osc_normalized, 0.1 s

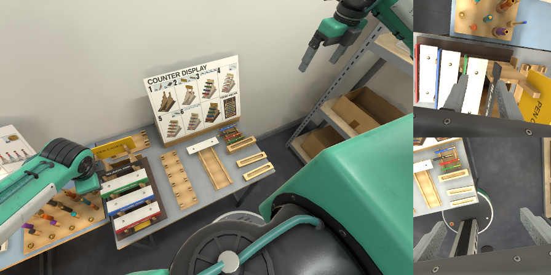R 436 -244 1255, 0 0 -100, 0 -100 0, 110. L 437 481 1000, 17 10 -98, 98 3 18, 41. Base. Camera 120 272 1580, 49 -25 -83, -39 -92 5

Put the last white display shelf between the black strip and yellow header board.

[0.000, 0.000, 0.000, 0.000, 0.000, 0.000, -1.00, 0.040, -0.126, 0.037, -0.006, 0.016, 0.000, 0.25, 0.000, 0.000, 0.000]
